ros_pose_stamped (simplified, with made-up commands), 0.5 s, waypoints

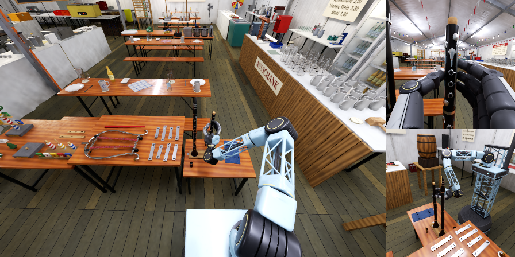R 816 61 436, 97 -9 24, -9 -100 -2, 24, tips 0 -25 175, 30 22 178, 0 23 178, -30 21 178. Base. Camera 21 204 1208, 70 1 -71, 1 -100 0
pose: {position: {x: 0.8163, y: 0.0607, z: 0.4359}, orientation: {x: 0.617, y: -0.033, z: 0.786, w: 0.028}}
gripper: {position: 0.0240}
thumb: {thumb_x: 0.0000, thumb_y: -0.0247, thumb_z: 0.1754}
index: {index_x: 0.0303, index_y: 0.0222, index_z: 0.1778}
middle: {middle_x: 0.0000, middle_y: 0.0226, middle_z: 0.1782}
ring: {ring_x: -0.0303, ring_y: 0.0211, ring_z: 0.1785}
base: {forward: 0.0000, left: 0.0000, turn_left: 0.000}

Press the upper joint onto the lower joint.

pose: {position: {x: 0.8161, y: 0.0607, z: 0.4360}, orientation: {x: 0.618, y: -0.033, z: 0.785, w: 0.029}}
gripper: {position: 0.0442}
thumb: {thumb_x: 0.0000, thumb_y: -0.0349, thumb_z: 0.1760}
index: {index_x: 0.0303, index_y: 0.0324, index_z: 0.1777}
middle: {middle_x: 0.0000, middle_y: 0.0330, middle_z: 0.1780}
ring: {ring_x: -0.0303, ring_y: 0.0324, ring_z: 0.1782}
